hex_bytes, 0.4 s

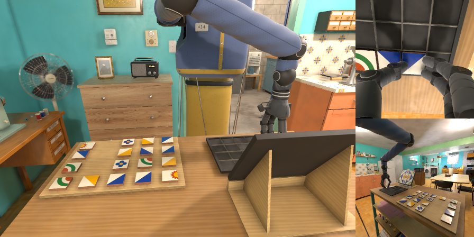R 394 397 712, 0 100 -1, -8 1 100, 28, tips 0 -26 176, 15 25 178, -15 25 178. Camera 1296, -1 39 92, 100 2 0

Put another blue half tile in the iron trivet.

80180583D7FE7FF7F8E9B800800800800800800800800800
